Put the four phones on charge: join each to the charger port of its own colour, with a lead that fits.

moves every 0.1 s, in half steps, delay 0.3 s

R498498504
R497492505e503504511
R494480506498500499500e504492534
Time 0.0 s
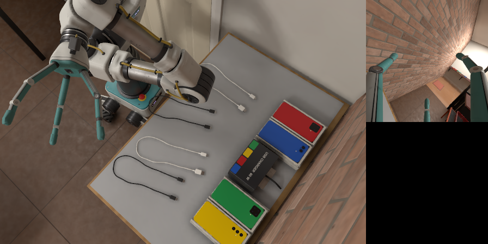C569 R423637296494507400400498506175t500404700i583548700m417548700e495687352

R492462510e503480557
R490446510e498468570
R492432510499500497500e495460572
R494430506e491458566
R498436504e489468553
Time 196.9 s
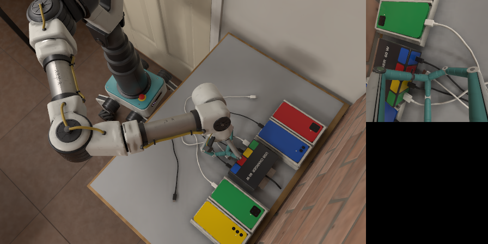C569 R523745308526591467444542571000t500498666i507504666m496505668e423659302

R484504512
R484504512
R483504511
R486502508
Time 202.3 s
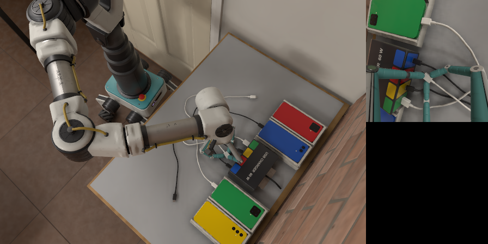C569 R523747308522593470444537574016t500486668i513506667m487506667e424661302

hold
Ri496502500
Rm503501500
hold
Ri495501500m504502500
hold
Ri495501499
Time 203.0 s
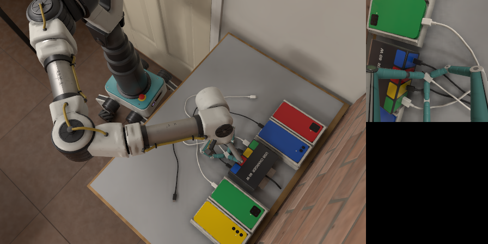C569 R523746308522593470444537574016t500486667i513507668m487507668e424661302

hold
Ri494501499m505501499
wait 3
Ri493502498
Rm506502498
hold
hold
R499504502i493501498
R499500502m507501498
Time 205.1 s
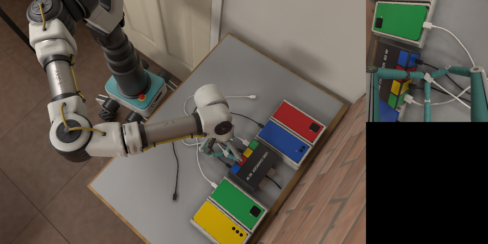C569 R522743308523593470445538574017t500486667i513509669m487509669e423659302

Ri490498495
Rm510497495
Ri490497495m510498495
Ri490497494
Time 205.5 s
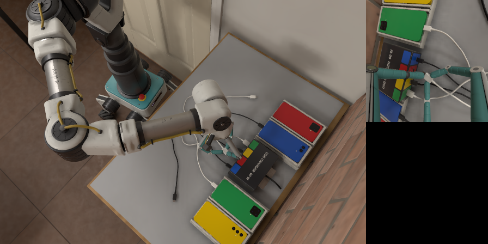C569 R521739309523593470445538574017t500486667i513508668m487508669e422657302

hold
Ri490497494m511499494
hold
hold
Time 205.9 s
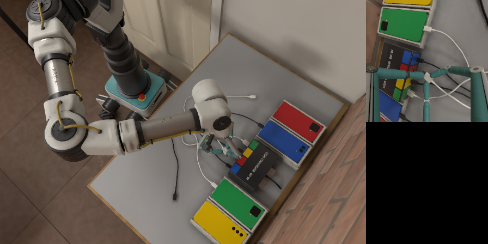C569 R521738309523593470445538574016t500486667i513508668m487506668e422657302

Ri489498495m511500495
Rm512500495
R499496511500498500500
R497496521500494500500i488498494
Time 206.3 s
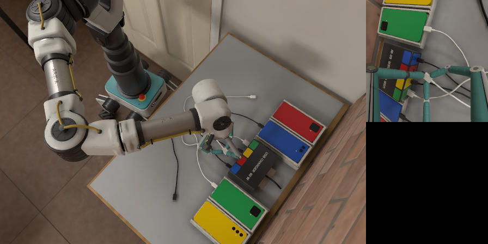C569 R521738309523593470445538574016t500486667i513507667m487506667e422657302

R496494537500488500500m512500495
R495494552500480500500
R497496564500472500500
R500500575500464500500i487499494m513500495
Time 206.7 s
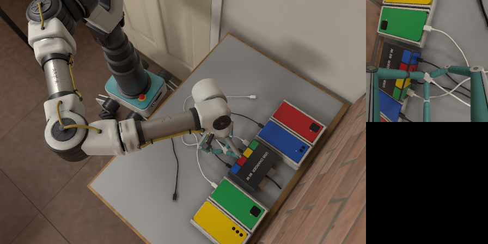C569 R521738310523593470444538574016t500486667i513506667m487506667e422656302

R505508578500460500500
R511514581500460500500
R511524572500468500500i486499494m513499494
R509532559502480501500e521512507
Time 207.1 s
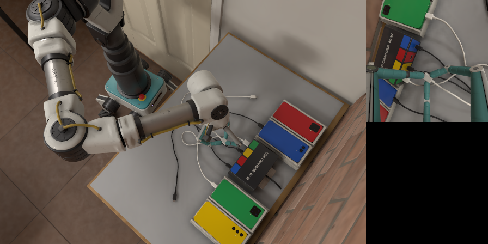C569 R521738319527593473434538565016t500486667i513506667m487507668e422657302

R505534541502490501500
R502530526
R501520514i485499493m513497493
R500512509
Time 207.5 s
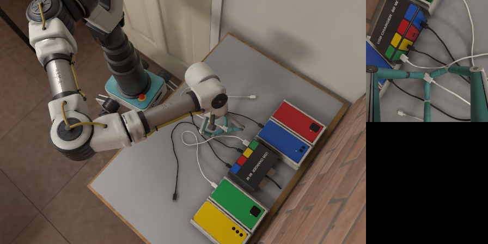C569 R523742331531593479423538551016t500486667i513506668m487508668e425658303

Ri485500494
Rm514497493
R499498502i484500494
Ri484500493m514496492
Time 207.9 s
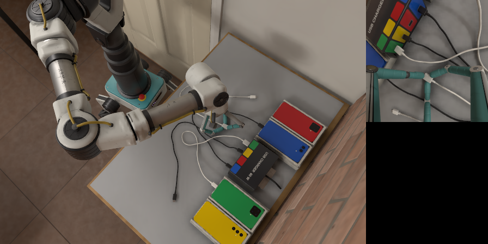C569 R523746334531593480422537550016t500486667i513506668m487508668e426660303

hold
Rt500497501i487501493m511498493
Rt500495500i489503493m509500493
Ri490503493
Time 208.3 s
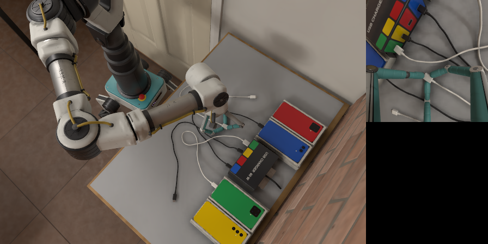C569 R523746335531593480422537550016t500486667i513507668m487508668e427660303

Ri491501494m509501494
Rt500499500i492498495m508502496
Ri493498496m507503497
R499496502i493497497
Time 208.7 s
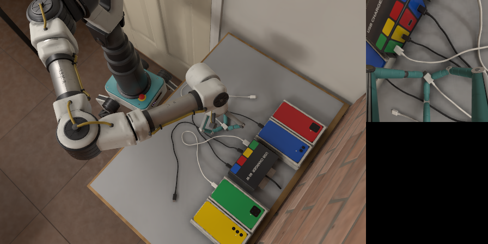C569 R523746334531593480422537550021t500482667i512512666m486507666e427660303

R498486504i494497497m506504498
R494472506498500499500i495496498
R483458514495500493500m506504499
R472450521492500489500i496495499m505503499
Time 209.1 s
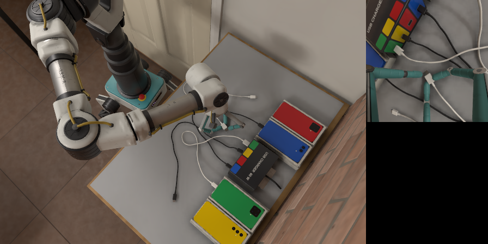C569 R523746334531593480422537550022t500481667i512514665m486507665e427660303

R466452525490500485500i497495498
R466460525492500486500i497496499m504500499
R477474517m503499499
R487484511i498500500m502498500
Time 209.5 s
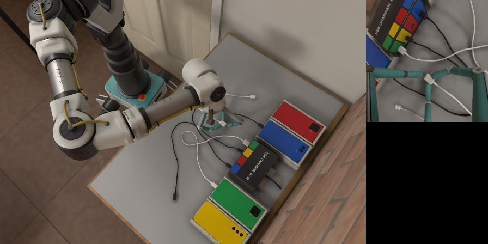C569 R521741336534592478423540550023t500481667i513510666m487512666e424658302

Rm501498500
Ri499501500m500497501
Ri500502500m499497500
Rm499498500
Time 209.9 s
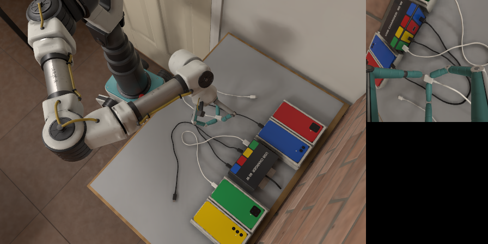C569 R517736338540588475426547548022t500481667i513507666m487512666e421656301

Ri501502500m499499500
hold
Ri502500501m498501501
Ri502500501
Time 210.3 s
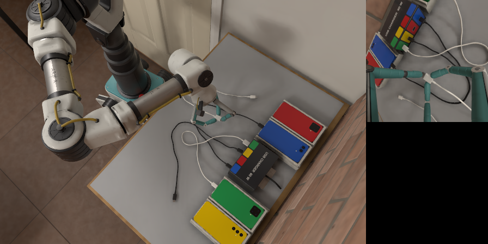C569 R517736338539588475426547548022t500481667i514509667m486509667e421656301

hold
hold
hold
hold
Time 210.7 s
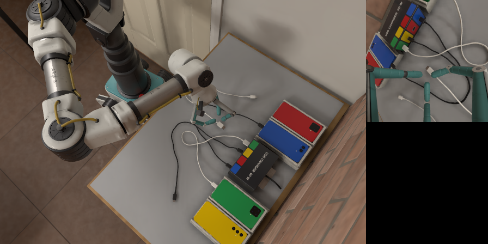C569 R517736338539588475426547548024t500481667i515509667m484509668e421656301

R496514503498510499500t500501500
R495528504498518499500t500506497i493495496m508496496
R493542505497524501500t500502500i498499500m502499500
R495546504497524501500t500504499i495497498m505497498
R499540502498518499500t500511494i488493493m512493493e519514506
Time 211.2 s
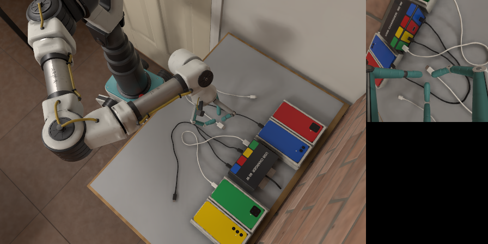C569 R517736338539588475426547549025t500481667i516509667m484509668e421656301

R500532500500510500500t500501500i498499500m502498500e510510503
R502518501t500496504i505503504m495503504e504506502
Rt500494505
hold
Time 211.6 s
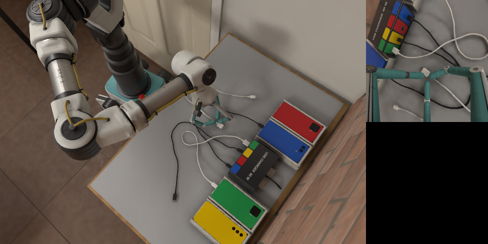C569 R516744338535588469433547557007t500489664i508505664m492505664e426659303

hold
hold
R499500502t500505500i496498501m504498501
R499502502
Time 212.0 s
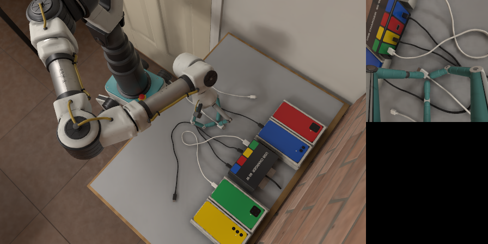C569 R516746338535588468434547559015t500486668i512507667m488507667e427660303

Rt500505500i496498500m504498500
Rt500505500i495498500m504498500
R499504502t500505500i499500500m504498500
R499508502t500505500m500500501
R499514502t500502500i499499499m501499499
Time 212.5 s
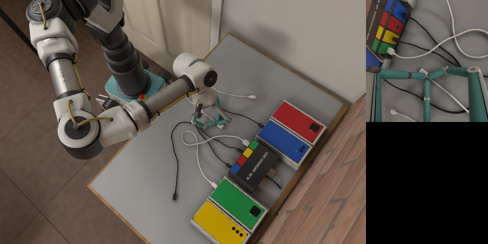C569 R516746338535588469434547559007t500490668i509505667m492505667e427660303

R499516502t500504497i493496496m506497496
Rt500508495i488493493m511494493
R499516502t500512493i485492490m515492490
hold
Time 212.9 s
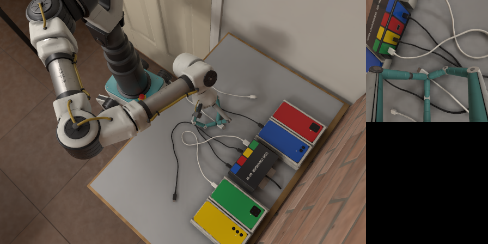C569 R516746338535588468434547558004t500493667i509505668m493504668e427660303

hold
hold
hold
hold
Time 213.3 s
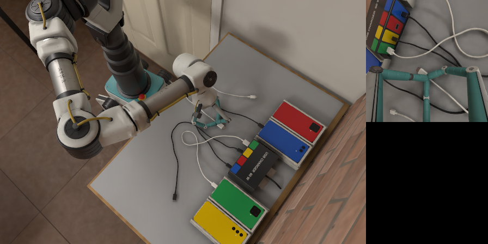C569 R516747338535588469434547559000t500496664i508502667m494502667e427660303

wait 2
R500506500
R500500500
R500496500
R499488502
R500478500
R500468500
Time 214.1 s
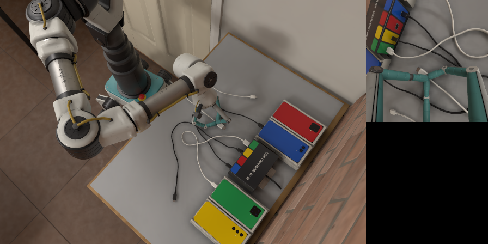C569 R516746338535589469434546559000t500497663i508503667m494502667e427660303

R499462497t500504499i490495494m510495494
R500464496
R500474496
Ri489495494m510494494
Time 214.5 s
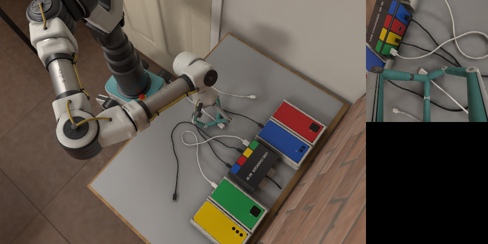C569 R516744338535588469434547559000t500497663i507503667m494503667e426659303

R499494502
hold
hold
hold
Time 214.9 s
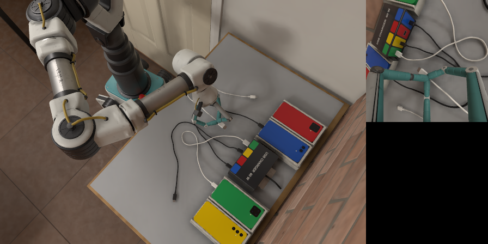C569 R516740337535588469434547559000t500497664i507503668m494503667e425657303

hold
R501494489498500499500
R503490474497500496500
R504484455496498495500
R506484439495498493500
R506488426491496491500e450496484
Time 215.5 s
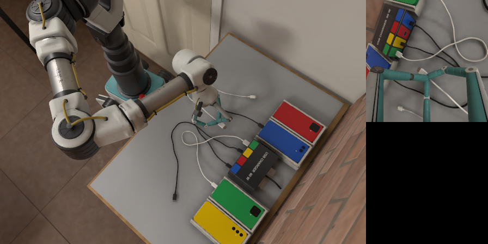C569 R516739336535588468434547558000t500497664i507503668m494503668e425657303

R508494418491496488500e445500484
R509502421491496488500e450504487
R511508429491498491500
R513510443
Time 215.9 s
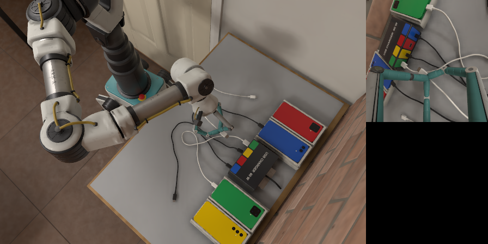C569 R518737325539586466435552556000t500497664i507503668m494503668e419657301

R514510458496500495500
R510506474
hold
hold
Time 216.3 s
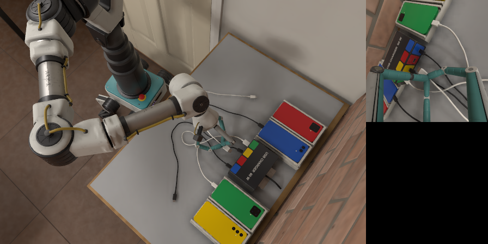C569 R520739314543582463437557553000t500497664i507503668m494503668e413657299

hold
hold
hold
hold
hold
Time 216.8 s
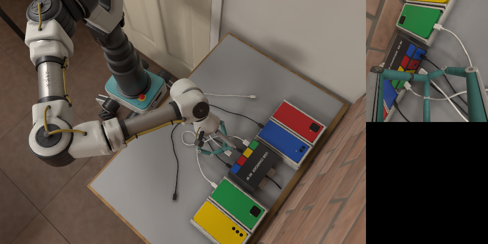C569 R521739311544581463438558552000t500497664i507503668m494503668e412658299

hold
R505500498
R513502493500498500500
R517506489
R518506487
R515504490
R511500492
R506498497
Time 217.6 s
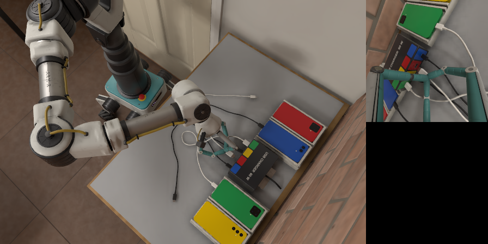C569 R523740310545581463437558552000t500497664i507503668m494503668e413659299

hold
hold
hold
hold
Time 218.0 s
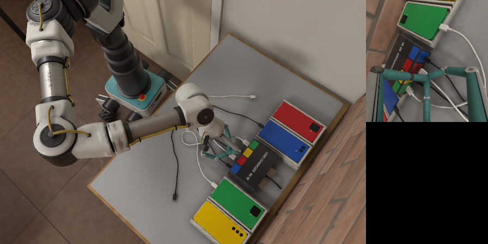C569 R525741308545582463437558552000t500497664i507503668m494503668e414659299

Rt500505498i489495493m512494493
Rm511494493
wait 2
R502498501t500506497i487494492m513493492
R503498499
R505498498t500507496i487493491
R506498497t500508496i485492490m515492490
R507498495t500509495i483491489m517490489
R507496495t500510493i482490487m518489487
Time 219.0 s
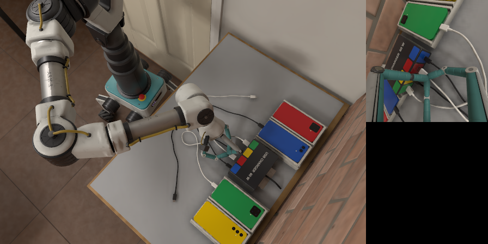C569 R525741308545581463437558552000t500497664i507503668m494503668e414659299

R507496495
Rt500510494
hold
hold
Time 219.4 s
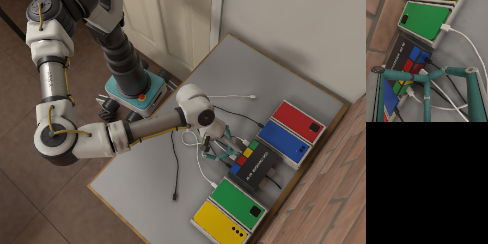C569 R526741307545581463437558552000t500498664i507504668m494504667e414659299

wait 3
R507498495t500511493i479488485m521487485
R511498492t500512492i479487484
R513498489
R516496488
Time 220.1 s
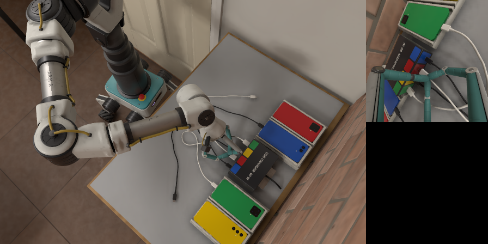C569 R526741307545581463437558552000t500499663i507504668m494505667e414659299

R516496488
R517496486
R517496486
R518494485t500510494
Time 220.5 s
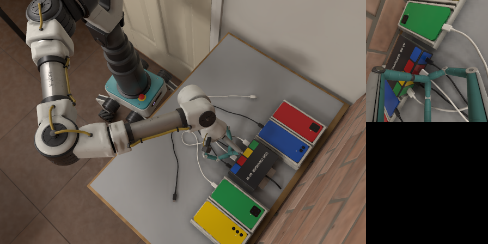C569 R526741307545582463437558552000t500500662i507505667m494506667e415660300

R515494485i479485485
hold
R506496494
R501496498
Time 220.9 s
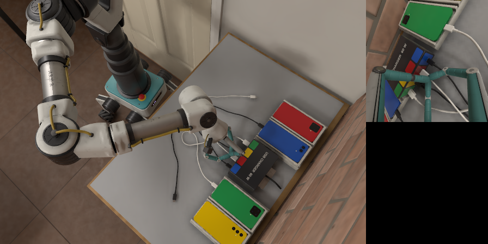C569 R528741306545581463437558552000t500501662i506506667m494506667e416660300

R496496503
R494496506
R494496506m522485484
hold
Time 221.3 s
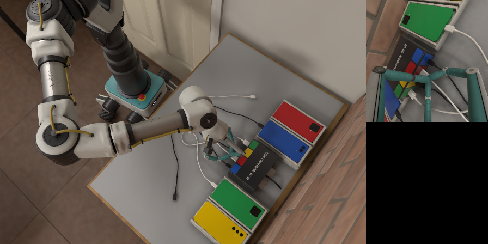C569 R528741306545581463437558552000t500501662i506506667m494506667e415660300

Rt500509494i481488486m519488486
hold
hold
Rt500508496i484491489m516490489
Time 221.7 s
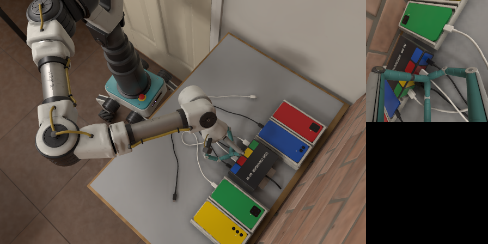C569 R527741306545581463437558552000t500499663i506504668m494504668e415660299

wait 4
R498496504t500502498i490494492m510494492
R495496504t500492502i501501497m499500497
R493492508t500484504i508505499m491505499e494494499
R492482511t500485504i510507500m490507500e492488498
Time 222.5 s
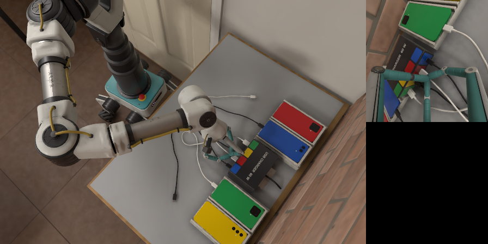C569 R527741306545581463437558552000t500499664i507504668m494504668e415660299

R489470519
R493460533500496500500i503502500
R502454551501490503500
R516460579502480505500i499500500
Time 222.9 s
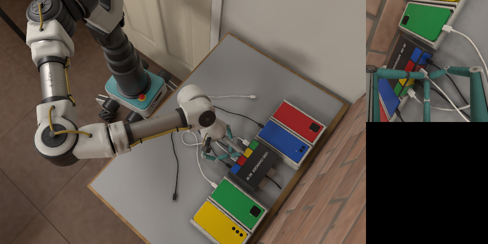C569 R526740307545581463437558552018t500484667i513508667m487507667e414659299

R529474602503470506500m501500500
R539488617502462508500e550492516
R543494621504456509500e554494518
R542494623504454509500e556494519
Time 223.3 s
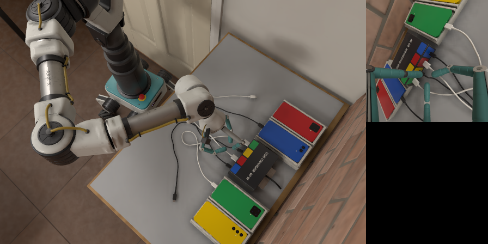C569 R526734314546582465434557549025t500481668i516509667m483510667e415656300

R540496622504454509500
R541496621504456509500
R541496621504458509500
R539498612503464506500
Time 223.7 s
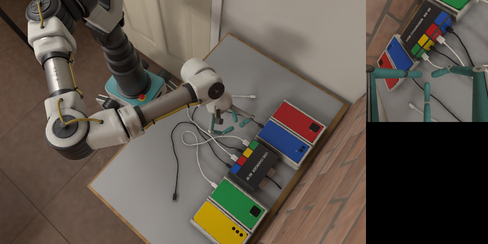C569 R533733334548585478422553534024t500481668i516509667m484510667e425654303

R534500601503472504500
R527502581503482504500e548502529
R520500563
hold
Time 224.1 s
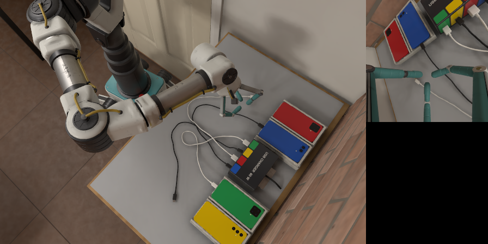C569 R540733354547588491414548515024t500481668i516509667m484510667e436655307

R505498521
hold
hold
hold
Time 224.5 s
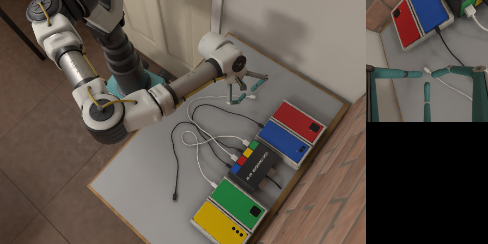C569 R543733364546589495412546509024t500481668i516509667m484510667e443655312

hold
R499498502
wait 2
R504510502
R508524502498502499500
R513538500
R517546502
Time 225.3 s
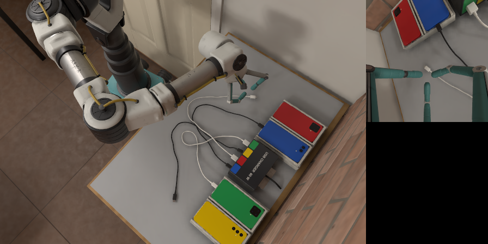C569 R544733366546589496412546509024t500481668i516509667m484510667e443655312

R515546501498502499500
R512544502
R509534500
R505526503
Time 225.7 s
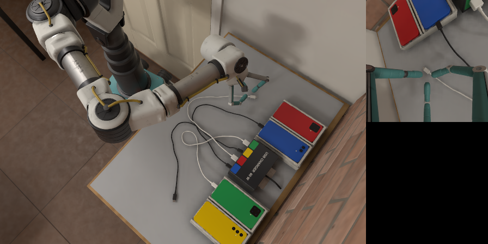C569 R546738365546588495412547509024t500481668i516509667m484510667e445658313

R504514502
hold
hold
R499502502t500503500i498499501m502499501
